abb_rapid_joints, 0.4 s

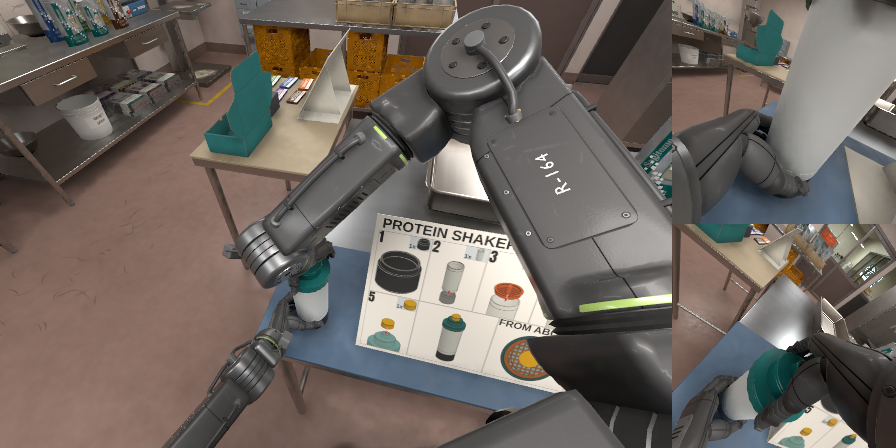R joints 111 12 -128 117 71 -81 147, 449 -73 189, 0 1 -100, 75 -66 0, 81, tips 13 -8 104, 18 86 105, 3 85 105, -11 81 102, -23 81 89. L joints 10 19 -53 95 -12 -22 105, 446 -72 35, 15 -86 -49, -99 -17 0, 65, tips 13 -1 104, 18 -78 106, 5 -79 105, -10 -77 102, -23 -76 91. Torso joints 792. Base. Camera 127 -24 662, 64 -22 -73, -32 -95 0
T_ROB_R: MoveAbsJ [111.2,12.2,-128.3,117.1,71.0,-80.8,147.3], vmax, fine, tool0;
T_ROB_R: g_MoveTo 80.6;
T_ROB_R: Set_thumb [13.2,-8.1,104.0];
T_ROB_R: Set_index [17.7,86.2,105.1];
T_ROB_R: Set_middle [2.9,84.7,104.9];
T_ROB_R: Set_ring [-11.0,80.8,101.9];
T_ROB_R: Set_little [-23.2,81.3,89.2];
T_ROB_L: MoveAbsJ [9.6,19.0,-53.2,95.0,-11.8,-22.5,105.0], vmax, fine, tool0;
T_ROB_L: g_MoveTo 65.3;
T_ROB_L: Set_thumb [13.3,-0.6,104.5];
T_ROB_L: Set_index [17.8,-77.8,105.6];
T_ROB_L: Set_middle [4.5,-79.2,105.4];
T_ROB_L: Set_ring [-10.2,-76.7,102.1];
T_ROB_L: Set_little [-22.8,-75.7,91.1];
Set_torso [792.0];
Set_base [0.0,0.0,0.0];

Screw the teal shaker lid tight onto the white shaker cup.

T_ROB_R: MoveAbsJ [112.7,5.7,-130.9,109.7,85.0,-81.3,157.8], vmax, fine, tool0;
T_ROB_R: g_MoveTo 65.3;
T_ROB_R: Set_thumb [14.3,25.6,105.8];
T_ROB_R: Set_index [16.2,66.2,108.2];
T_ROB_R: Set_middle [3.7,71.7,104.9];
T_ROB_R: Set_ring [-10.8,75.0,103.1];
T_ROB_L: MoveAbsJ [9.5,18.9,-53.1,94.6,-12.0,-22.5,105.0], vmax, fine, tool0;
T_ROB_L: g_MoveTo 50.3;
T_ROB_L: Set_thumb [10.6,-36.8,99.5];
T_ROB_L: Set_index [16.5,-59.0,105.6];
T_ROB_L: Set_middle [4.8,-68.3,105.1];
T_ROB_L: Set_ring [-9.7,-70.9,102.4];
T_ROB_L: Set_little [-22.7,-75.6,91.1];
Set_base [-0.1,0.1,0.0];
